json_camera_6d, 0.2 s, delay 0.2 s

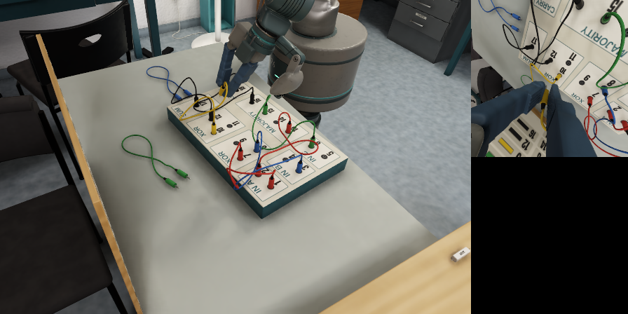R -19 -158 840, -50 61 61, 66 73 -18, 10. Base. Camera 1402, 3 -72 -70
{"arm": {"position": [-0.019, -0.158, 0.840], "rotation": [0.558, -0.313, 0.768, 0.661, 0.727, -0.184], "gripper": 0.010}, "base": [0.000, 0.000, 0.000]}

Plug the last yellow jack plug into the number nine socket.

{"arm": {"position": [0.017, -0.094, 0.838], "rotation": [0.768, 0.031, 0.640, 0.473, 0.646, -0.599], "gripper": 0.000}, "base": [0.000, 0.000, 0.000]}
